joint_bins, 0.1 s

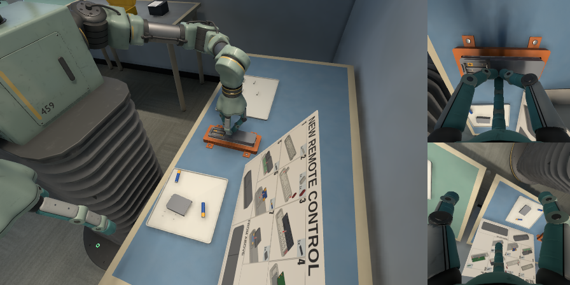R joints 101 54 -70 123 -123 141 109, 374 -254 293, 0 0 -100, 0 100 0, 142, tips 0 -82 147, 71 41 147, -71 41 147. L joints 62 48 -65 109 -146 121 48, 463 252 59, -1 -3 -100, 83 56 -3, 4, tips 0 10 147, 9 -5 146, -9 -5 147. Torso joints 328. Base. Camera 647 -253 598, -30 59 -75, 92 39 -6

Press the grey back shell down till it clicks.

128 128 128 128 128 128 128 255 128 128 128 128 128 128 128 128 128 127 128 128 127 128 127 128 8 128 128 128 128 128 128 128 128 128 128 128 128 128
